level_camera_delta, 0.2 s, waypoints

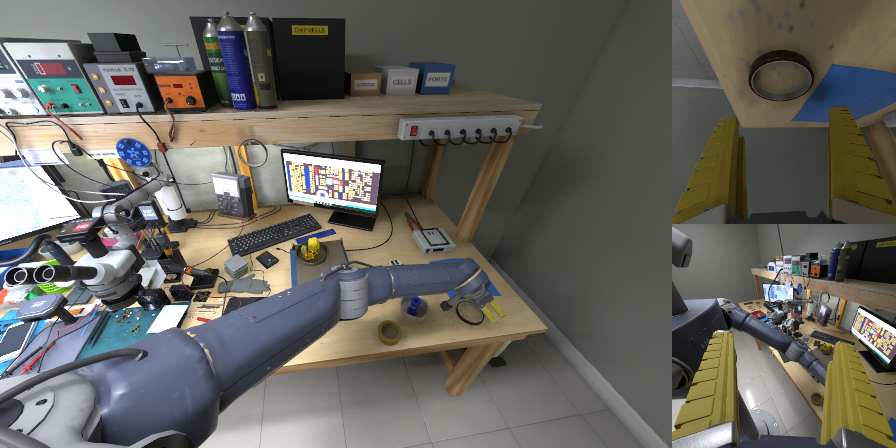R 327 100 143, -92 13 36, 38 14 92, 110. L 478 676 482, 57 79 24, -39 1 92, 102. Camera 740, 0 59 80, 100 0 0

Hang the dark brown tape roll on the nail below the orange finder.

R500500500 L498509500500500500499
